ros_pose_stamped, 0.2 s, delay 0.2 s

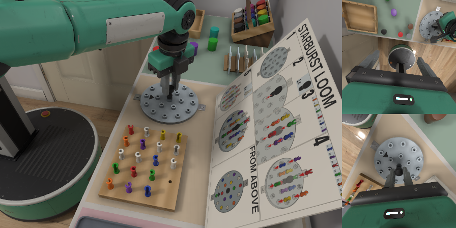R 660 -55 858, 0 0 -100, 61 79 0, 23. L 551 155 1120, 0 0 -100, 0 -100 0, 110. Camera 756 -556 1302, -12 67 -73, 98 22 4
right_pose: {position: {x: 0.6602, y: -0.0545, z: 0.8575}, orientation: {x: -0.325, y: -0.946, z: -0.002, w: 0.001}}
right_gripper: {position: 0.0225}
left_pose: {position: {x: 0.5509, y: 0.1554, z: 1.1195}, orientation: {x: 1.000, y: 0.000, z: -0.001, w: 0.000}}
left_gripper: {position: 0.1100}

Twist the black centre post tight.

right_pose: {position: {x: 0.6604, y: -0.0545, z: 0.8566}, orientation: {x: -0.705, y: -0.709, z: -0.001, w: 0.000}}
right_gripper: {position: 0.0167}
left_pose: {position: {x: 0.5512, y: 0.1556, z: 1.1191}, orientation: {x: 1.000, y: 0.000, z: -0.001, w: 0.000}}
